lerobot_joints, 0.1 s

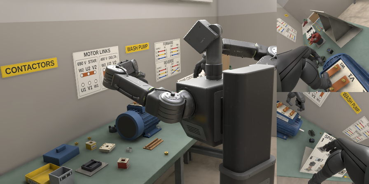R joints 170 74 -133 134 -84 81 -124, 382 -267 302, 0 0 -100, 100 0 0, 81, tips 13 -10 103, 18 89 104, 3 90 105, -11 90 102, -24 88 86. L joints 109 18 -103 71 121 -54 -21, 594 -22 216, 0 0 -100, -39 92 0, 17, tips 14 -19 90, 14 -59 92, 5 -37 61, -8 -34 53, -18 -32 47. Torso joints 640. Base. Camera -687 822 599, 82 -52 -23, -55 -84 -7
{"right_j1.pos": 169.7, "right_j2.pos": 74.1, "right_j3.pos": -133.3, "right_j4.pos": 134.4, "right_j5.pos": -83.5, "right_j6.pos": 81.3, "right_j7.pos": -124.4, "right_grip.pos": 100, "right_thumb_x.pos": 12.6, "right_thumb_y.pos": -10.4, "right_thumb_z.pos": 103.3, "right_index_x.pos": 17.7, "right_index_y.pos": 89.0, "right_index_z.pos": 104.3, "right_middle_x.pos": 3.3, "right_middle_y.pos": 89.6, "right_middle_z.pos": 105.3, "right_ring_x.pos": -10.5, "right_ring_y.pos": 89.9, "right_ring_z.pos": 102.2, "right_little_x.pos": -23.7, "right_little_y.pos": 87.9, "right_little_z.pos": 85.8, "left_j1.pos": 108.5, "left_j2.pos": 18.2, "left_j3.pos": -103.4, "left_j4.pos": 70.6, "left_j5.pos": 121.4, "left_j6.pos": -54.0, "left_j7.pos": -21.1, "left_grip.pos": 20, "left_thumb_x.pos": 14.0, "left_thumb_y.pos": -18.9, "left_thumb_z.pos": 90.5, "left_index_x.pos": 14.0, "left_index_y.pos": -59.0, "left_index_z.pos": 91.8, "left_middle_x.pos": 5.4, "left_middle_y.pos": -36.9, "left_middle_z.pos": 61.2, "left_ring_x.pos": -8.1, "left_ring_y.pos": -33.9, "left_ring_z.pos": 52.8, "left_little_x.pos": -17.9, "left_little_y.pos": -32.3, "left_little_z.pos": 47.4, "t1.pos": 640.3, "forward.pos": 0.0, "left.pos": 0.0, "turn_left.pos": 0.0}

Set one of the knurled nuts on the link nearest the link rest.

{"right_j1.pos": 169.7, "right_j2.pos": 74.1, "right_j3.pos": -133.3, "right_j4.pos": 134.4, "right_j5.pos": -83.5, "right_j6.pos": 81.3, "right_j7.pos": -124.4, "right_grip.pos": 100, "right_thumb_x.pos": 12.5, "right_thumb_y.pos": -10.3, "right_thumb_z.pos": 103.3, "right_index_x.pos": 17.8, "right_index_y.pos": 89.0, "right_index_z.pos": 104.3, "right_middle_x.pos": 3.3, "right_middle_y.pos": 89.6, "right_middle_z.pos": 105.3, "right_ring_x.pos": -10.6, "right_ring_y.pos": 89.9, "right_ring_z.pos": 102.2, "right_little_x.pos": -23.7, "right_little_y.pos": 87.8, "right_little_z.pos": 85.8, "left_j1.pos": 108.8, "left_j2.pos": 18.1, "left_j3.pos": -103.1, "left_j4.pos": 70.3, "left_j5.pos": 121.6, "left_j6.pos": -54.5, "left_j7.pos": -21.1, "left_grip.pos": 19, "left_thumb_x.pos": 14.1, "left_thumb_y.pos": -19.9, "left_thumb_z.pos": 90.4, "left_index_x.pos": 14.5, "left_index_y.pos": -59.3, "left_index_z.pos": 91.8, "left_middle_x.pos": 5.4, "left_middle_y.pos": -36.9, "left_middle_z.pos": 61.6, "left_ring_x.pos": -8.1, "left_ring_y.pos": -34.0, "left_ring_z.pos": 53.7, "left_little_x.pos": -17.8, "left_little_y.pos": -32.1, "left_little_z.pos": 48.5, "t1.pos": 640.3, "forward.pos": 0.0, "left.pos": 0.0, "turn_left.pos": 0.0}
